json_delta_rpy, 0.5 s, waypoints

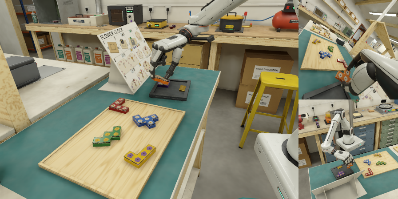R 534 -322 103, 29 23 -93, 75 55 37, 29, tips 21 32 176, 22 100 178, 9 64 89, -14 60 80, -31 59 73. Camera 468 472 424, 13 -87 -48, -99 -13 -3

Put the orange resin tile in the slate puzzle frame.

{"arm": {"position": {"x": -38.2, "y": -92.2, "z": -14.0}, "rotation": {"roll": -12.2, "pitch": 8.6, "yaw": 30.4}, "grip": 0.10, "thumb": {"thumb_x": 1.3, "thumb_y": 19.4, "thumb_z": -4.0}, "index": {"index_x": 2.3, "index_y": -18.2, "index_z": -4.0}, "middle": {"middle_x": 0.0, "middle_y": -0.6, "middle_z": 0.3}, "ring": {"ring_x": -0.2, "ring_y": 0.4, "ring_z": -0.4}, "little": {"little_x": 0.6, "little_y": -0.2, "little_z": 0.5}}}
